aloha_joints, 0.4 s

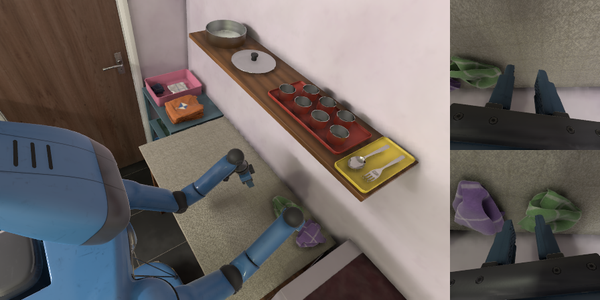R joints -6 40 84 7 -98 -13, 717 -124 99, 42 17 -89, -36 93 1, 30. L joints -6 37 94 6 -107 -11, 676 134 113, 39 -14 -91, 34 94 0, 31. Torso joints 542. Base. Camera 122 -367 1147, 40 53 -75, 84 -54 7
[-0.097, 0.638, 1.645, 0.110, -1.861, -0.198, 0.33, -0.099, 0.701, 1.459, 0.127, -1.706, -0.222, 0.32, 0.542, 0.000, 0.000, 0.000]

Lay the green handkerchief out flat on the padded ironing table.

[-0.097, 0.638, 1.644, 0.111, -1.860, -0.198, 0.33, -0.096, 0.863, 1.028, 0.164, -1.370, -0.307, 0.42, 0.542, 0.000, 0.000, 0.000]
